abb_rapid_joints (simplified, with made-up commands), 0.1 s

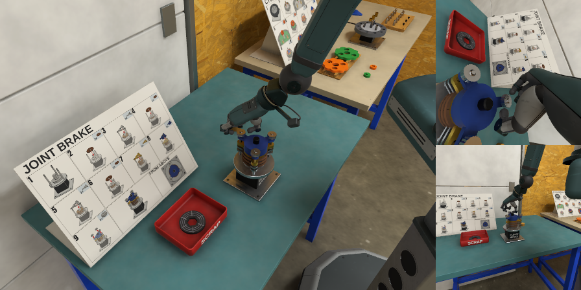R joints -70 50 114 -24 -29, 251 512 156, 31 2 -95, -4 100 0, 22, tips 16 21 106, 17 73 108, 7 43 73. Torso joints 811. Base. Camera -464 643 790, 73 -7 -69, -10 -100 0
MoveAbsJ [-69.9,49.5,113.6,-24.0,-28.6], v10, fine, tool0;
g_MoveTo 21.9;
Set_thumb [16.3,21.0,106.4];
Set_index [16.5,72.9,107.6];
Set_middle [6.7,43.0,73.3];
Set_torso [811.4];
Set_base [0.0,0.0,0.0];

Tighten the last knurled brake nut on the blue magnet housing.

MoveAbsJ [-70.9,50.8,116.9,-35.4,-46.1], v500, fine, tool0;
g_MoveTo 21.2;
Set_thumb [16.0,20.8,106.3];
Set_index [16.5,72.2,107.6];
Set_middle [6.7,43.1,73.9];
